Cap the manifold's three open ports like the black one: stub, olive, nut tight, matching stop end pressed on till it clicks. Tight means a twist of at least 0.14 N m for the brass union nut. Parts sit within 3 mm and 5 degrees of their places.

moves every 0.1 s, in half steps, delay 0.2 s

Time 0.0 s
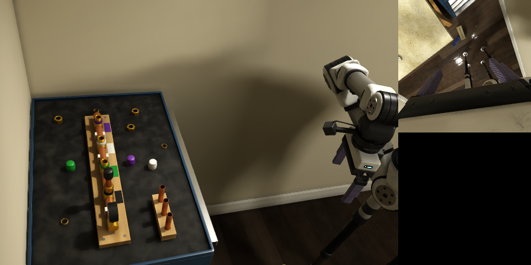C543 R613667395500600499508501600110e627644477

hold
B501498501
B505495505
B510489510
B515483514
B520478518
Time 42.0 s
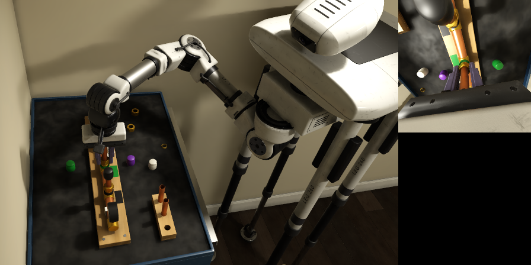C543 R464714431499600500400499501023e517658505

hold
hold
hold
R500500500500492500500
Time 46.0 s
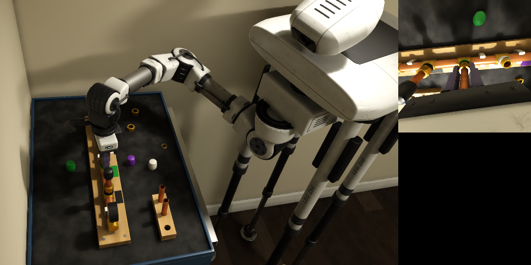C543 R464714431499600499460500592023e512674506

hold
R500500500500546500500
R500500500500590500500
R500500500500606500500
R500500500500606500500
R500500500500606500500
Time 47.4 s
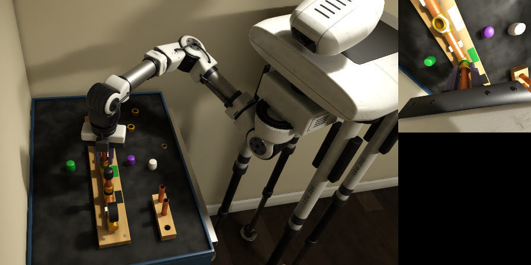C543 R464714431499600499597501474023e516661506

R500500500500606500500e496506498
R500500500500606500500e498504499
R500500500501608498500
R500500500500608500500e498500499
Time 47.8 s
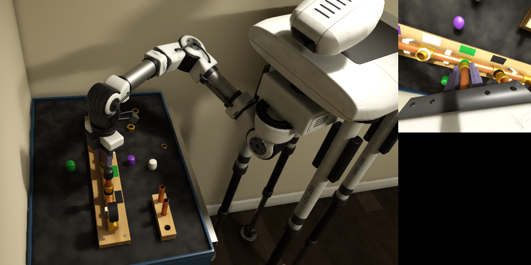C543 R464714431499600499548500412023e516662506

R500500500500608500500e497506501
R500500500501606498500e496506498
R500500500500606500500e498504499
R500500500500608500500
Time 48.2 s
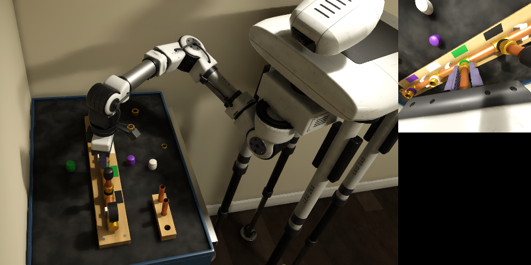C543 R464714431499600500480499402023e515662506

R500500500501608498500e500500500
R500500500500606500500e498504499
R500500500500606500500e503494499
R500500500500608500500e498502499
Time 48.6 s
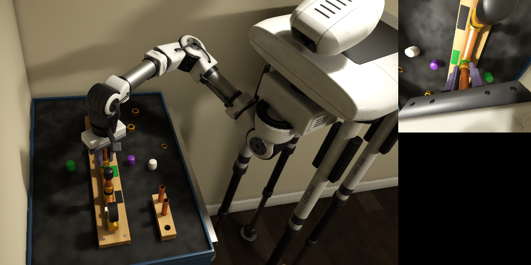C543 R464714431499600500415499447023e516662506

R500500500500600500500
R500500500500564500500
hold
hold
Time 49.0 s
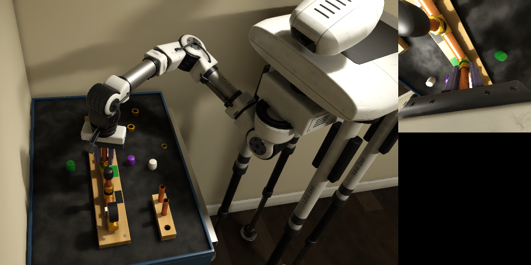C543 R464714431499600500401499510024e516660505

hold
R500500500498502499500
R500500500498500499519
hold
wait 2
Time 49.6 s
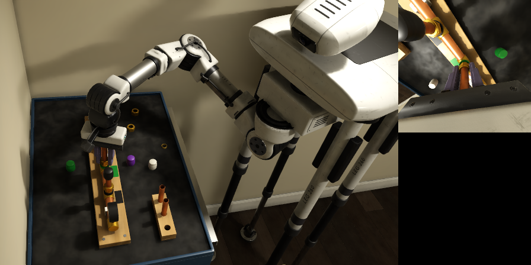C543 R464714431499600499400499510023e516660505

hold
hold
hold
hold
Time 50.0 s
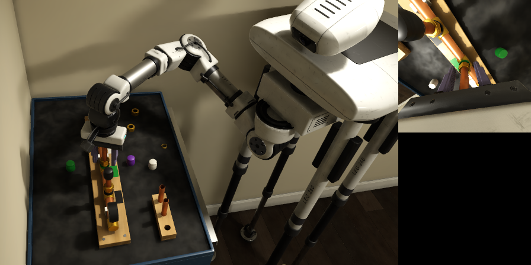C543 R464714431499600499401499510042e516660505

R500482500500498500500
R500462500500496500500
R500438500502494501500
R500420500500492500500e504474486
R493408501500490500500
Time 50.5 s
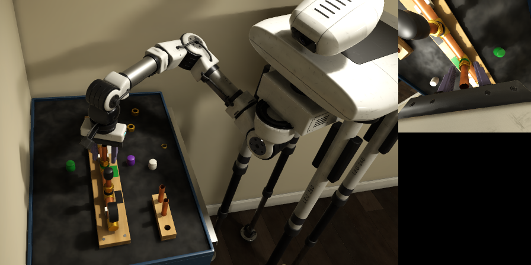C543 R464708431499600499400499508042e517657504

R481412503501488498500
R454446507501486498500
R429490510500484500500
R419532512500486500500
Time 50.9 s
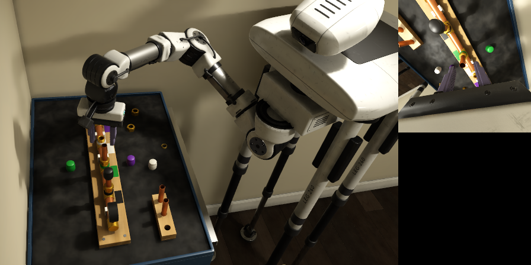C543 R459689432500600499400500498042e516652499

R424558510502488501500
R436576508502488501500
R449586507499488502500
R467590506499490502500
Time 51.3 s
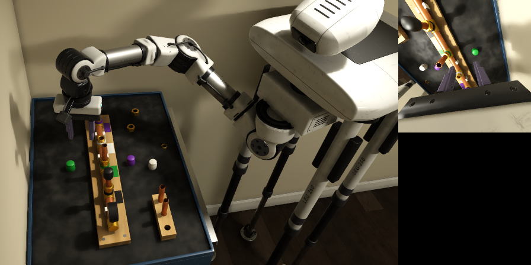C543 R443699434500600500401500488042e509659493

R481584503499492502500
R492564499499494502500
R498544499
R502522501502498501500
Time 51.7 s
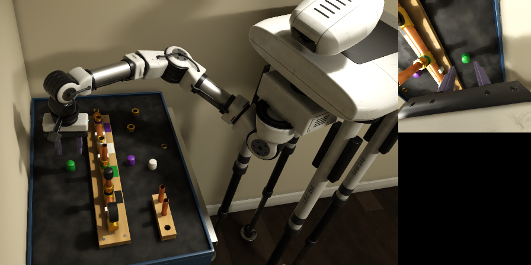C543 R438715435500600499402500482042e506668494

hold
R500500500
hold
R498502499
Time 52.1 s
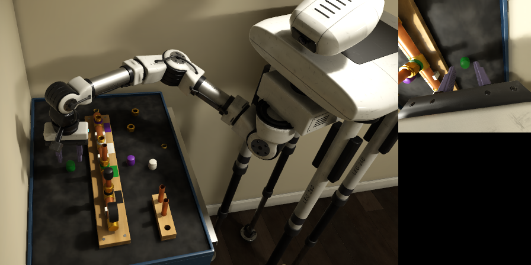C543 R438719435499600500402499481042e506669494

R498512499
R498524499
R499532502
R500534500
R500532500
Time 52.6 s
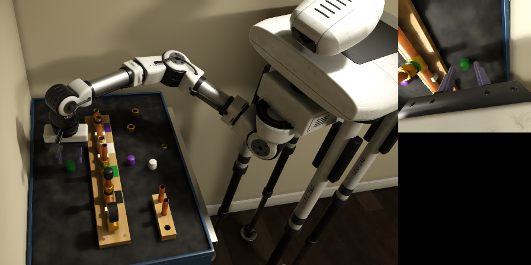C543 R438723434499600500402499481042e505671495

R500526500
R500514500
R500504500
hold
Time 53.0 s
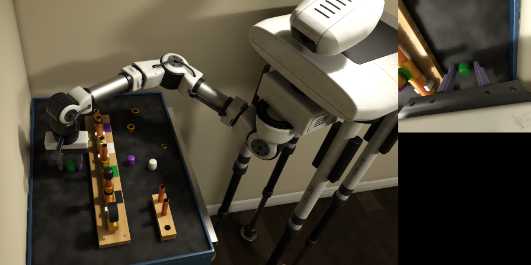C543 R438729435499600500402499481042e505674495

R500500500498500499460
R500500500498500499460
R500500500500500500460
hold
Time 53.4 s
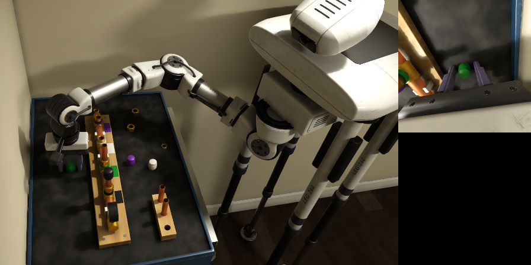C543 R438729435500600499402499481042e505674496

hold
R500500500500500500470
hold
hold
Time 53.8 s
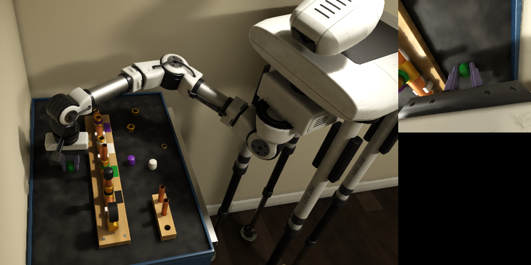C543 R438729434499600500402499481023e505674495

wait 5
R500484500500496500500
R500466500500492500500
R500442500500488500500e502482494
R502424501500486500500
R509414499500482500500
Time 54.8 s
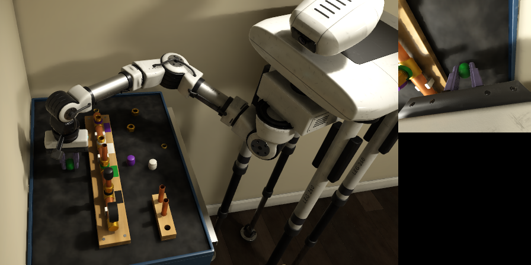C543 R438722434499600499403499476023e505671495

R520410498500480500500
R535414495500478500500
R546420493500476500500
R560430492500478500500
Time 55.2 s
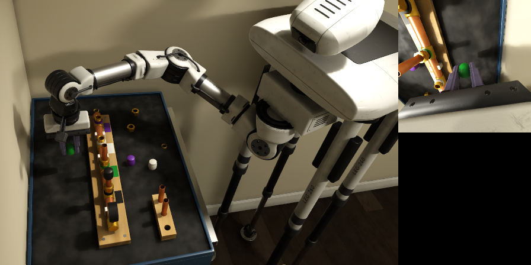C543 R442703434499600499408499462023e508663494

R571440490501478498500
R574456489501480498500
R569470490500482500500
R549494492500486500500
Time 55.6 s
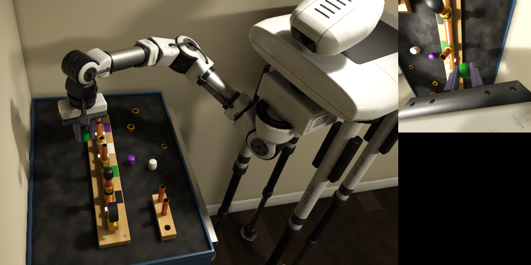C543 R455691432499600500414499448023e514656498

R526514495501490498500
R510516498
hold
R500500500498500499500
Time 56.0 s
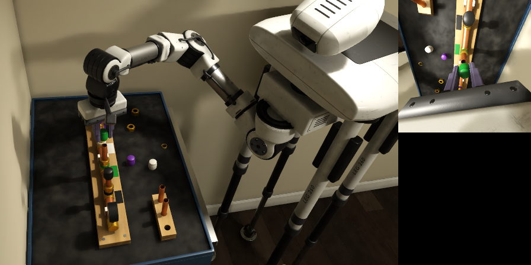C543 R464691431499600500420499440023e516655501

R500500500
R500504500
R500512500
R500520500
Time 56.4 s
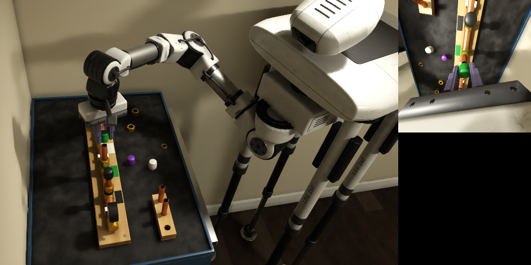C543 R464691431500600499420499440023e516656502

R500524500
R500522500
R500520500
R500520500
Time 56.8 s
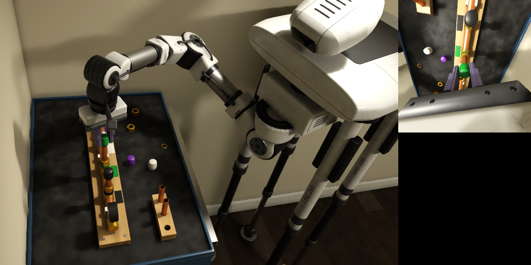C543 R464695431500600499420499440023e515658503

R500520500
R500520500e496516505
R500520500
R500518500
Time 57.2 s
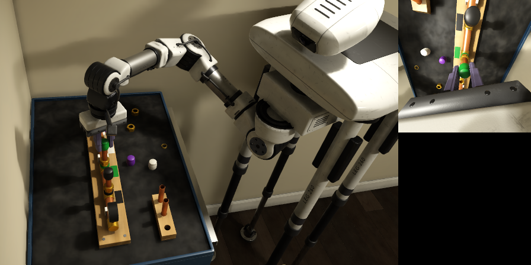C543 R464699431500600499420499440023e515660504

R500512500
hold
hold
R500504500
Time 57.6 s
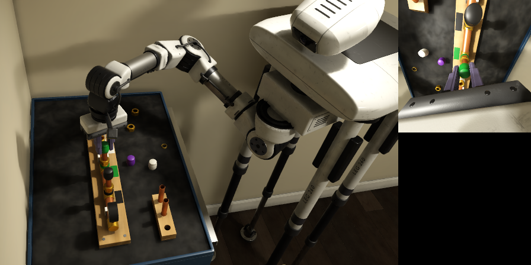C543 R464701431499600499420498440023e515661504

R500498500
R500496500
hold
hold
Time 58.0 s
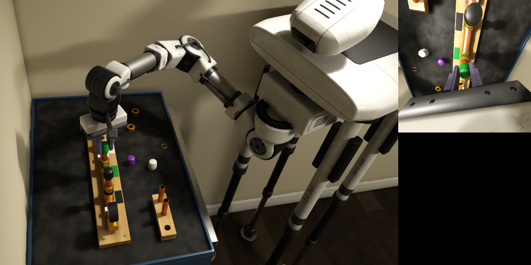C543 R464701431499600499420499440023e515661504

R500498500
R500500500500500500520
hold
hold
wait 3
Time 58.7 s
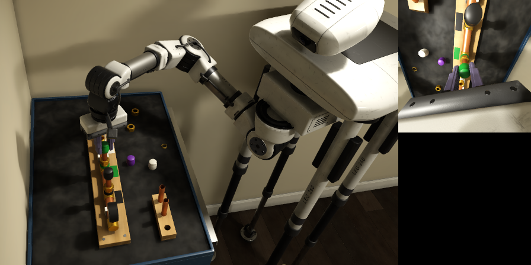C543 R464701431499600499420499440035e515661504

hold
hold
R500482500500496500500
R503462497500492500500
R515440489500486500500
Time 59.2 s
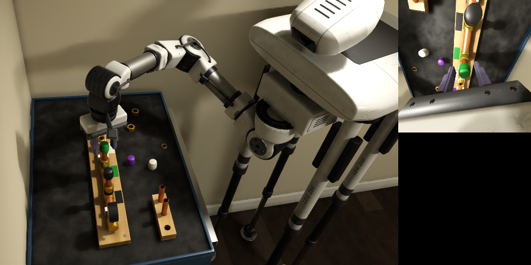C543 R464700431499600499420499440043e515660504

R531432478500482500500
R552452463502478501500
R570480451503476499500
R577508445501480498500
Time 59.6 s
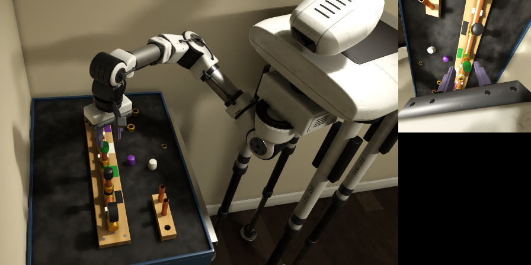C543 R473687424499600500431499428043e516655501

R578526443500482500500
R578534443498484499500e486510488
R577534445498484499500
R577534445500484500500
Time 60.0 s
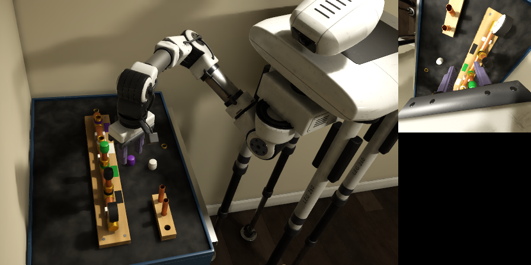C543 R488692414499600500440499420043e514654498

R577534445500484500500
R573534448501484498500
R564534455499486497500e470520462
R541534469498490499500e464544472
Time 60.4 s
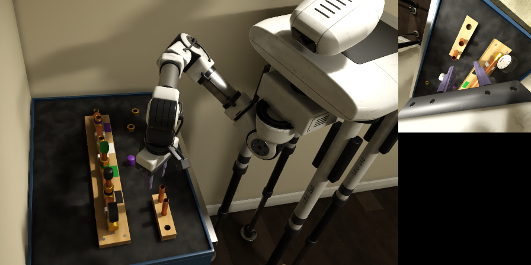C543 R506700401499600500451500413043e511654492

R520532484498492499500e474540485
R507520494e491518496
Re498506499
hold
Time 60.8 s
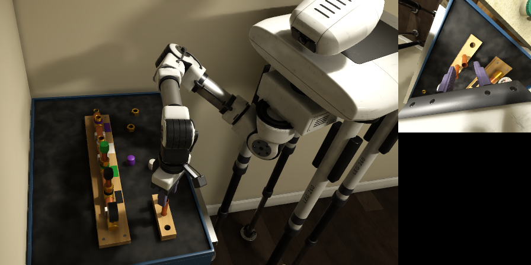C543 R511706398500600499455499411043e506660488

hold
R497510503
R496522505
R497530503
